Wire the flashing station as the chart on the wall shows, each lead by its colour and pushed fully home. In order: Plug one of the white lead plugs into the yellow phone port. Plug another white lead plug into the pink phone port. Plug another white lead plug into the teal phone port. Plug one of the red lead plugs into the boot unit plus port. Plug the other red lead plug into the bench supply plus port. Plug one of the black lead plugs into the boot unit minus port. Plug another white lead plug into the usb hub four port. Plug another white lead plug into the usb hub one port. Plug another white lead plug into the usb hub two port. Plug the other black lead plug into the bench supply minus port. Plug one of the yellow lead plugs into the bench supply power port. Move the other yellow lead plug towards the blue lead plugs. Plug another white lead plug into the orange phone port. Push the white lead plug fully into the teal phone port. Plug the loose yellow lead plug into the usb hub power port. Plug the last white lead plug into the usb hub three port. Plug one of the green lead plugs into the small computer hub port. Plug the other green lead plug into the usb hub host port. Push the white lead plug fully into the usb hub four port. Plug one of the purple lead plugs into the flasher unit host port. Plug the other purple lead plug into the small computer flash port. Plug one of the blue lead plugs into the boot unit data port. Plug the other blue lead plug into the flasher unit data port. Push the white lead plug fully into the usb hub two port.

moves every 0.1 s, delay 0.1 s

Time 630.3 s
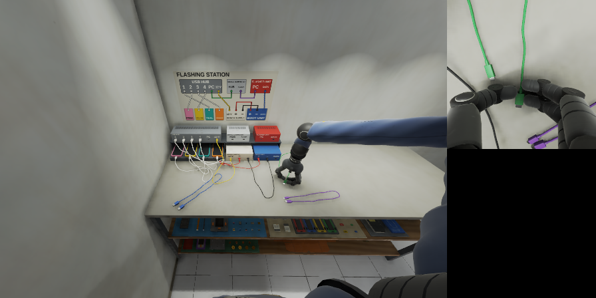C540 R598688395500600500584500446008t500481659i515509660m485515660e666551328

hold
Rt500504499
Rt500504498i500498499m500496498
Rt500505498
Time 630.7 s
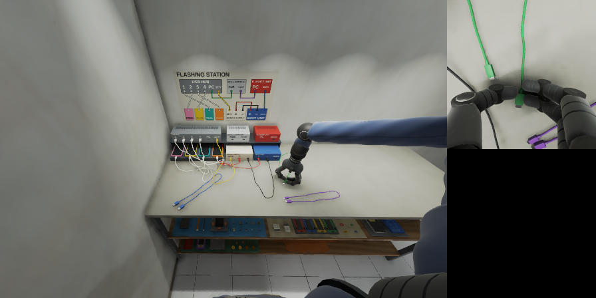C540 R598688395500600500584500446006t500483658i515510659m485514660e666551328

R499497499i500497499m500495498
R499488499t500506497i500497499m500494498
R498479498500502499500i500497499
R492473494500509499500t500507496i500496498m500493497
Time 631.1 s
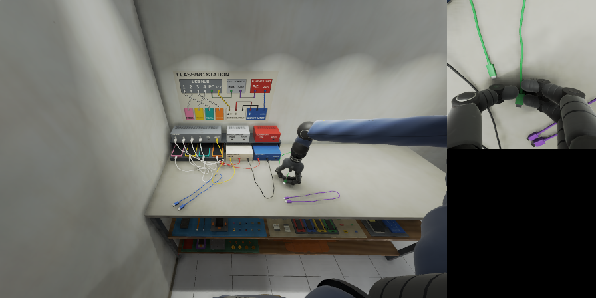C540 R598685395500600500584500446005t500483659i515508659m485514660e666551328

R484472489500517500500t500508496
R478476486499524500500i500496498m500492496
R475481485499528500500t500509495i500496498e495496506
R473484486499529500500i500495498m500491496e495495507
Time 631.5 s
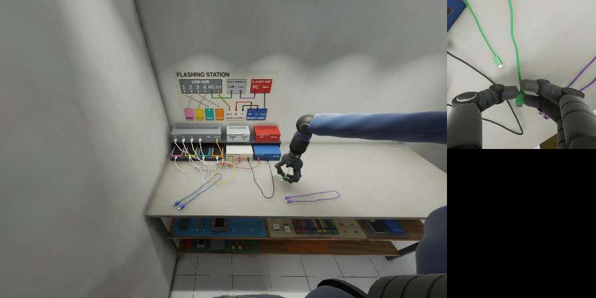C540 R591674391500600500565500424004t500484659i515507659m485514660e667548327

R472484487499529500500t500510495e493496509
R470484490499529500500i500495498m500490496e492497511
R468485493500530501500e487499514
R467486496500529500500t500511494i500495497m500489495e485498517
